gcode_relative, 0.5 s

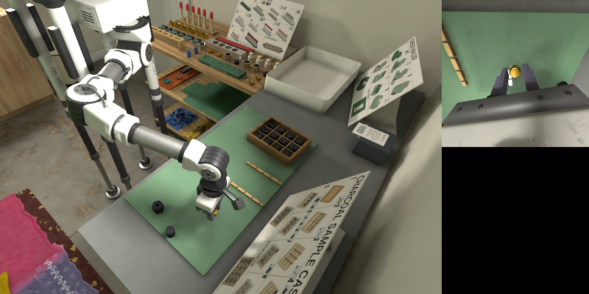R 768 -249 840, 0 0 -100, 12 -99 0, 31. Base. Camera 995 -563 1526, -38 58 -72, 82 56 2

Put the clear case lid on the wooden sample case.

G91 G1 X0.0 Y0.0 Z-0.6 A0.0 B0.0 C0.0 S0.0
